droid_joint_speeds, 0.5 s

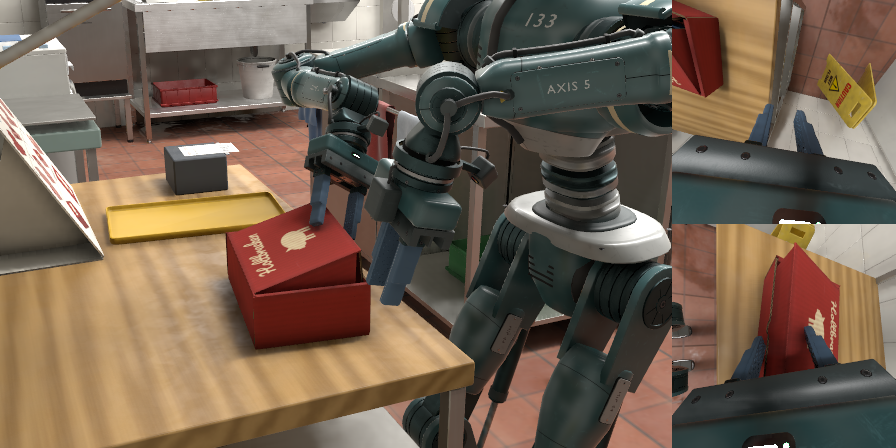R joints 66 41 -82 129 45 -62 166, 410 -18 108, 43 50 -75, 84 9 54, 55. L joints 116 59 -120 98 103 -64 27, 512 300 162, 22 -18 -96, 14 98 -15, 30. Torso joints 427. Base. Camera 930 996 523, -43 -84 -34, -89 46 0

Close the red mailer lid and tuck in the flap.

[0.04, -0.14, 0.16, -0.39, 0.94, -0.26, -0.22, 0.43, -0.02, -0.05, 0.02, -0.16, 0.11, -0.11, -0.13, 0.73, -0.002, 0.000, 0.000, 0.000]
